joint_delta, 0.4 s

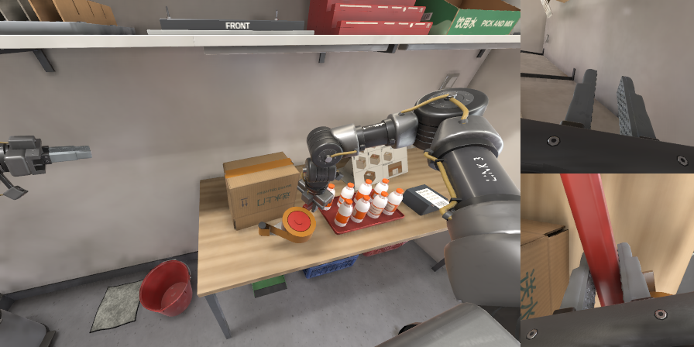R joints 109 41 -121 115 -73 -7 51, 510 -340 157, 18 -16 -97, -93 -35 -11, 22. L joints 81 54 -56 76 -53 35 63, 673 304 409, 42 -87 -28, 90 44 0, 22. Torso joints 751. Base. Head -17 38. Camera 133 -26 660, 76 -23 -61, -30 -96 0

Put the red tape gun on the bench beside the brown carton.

R389447495405537518576478 L497502502504502500501500 T502 B500500500
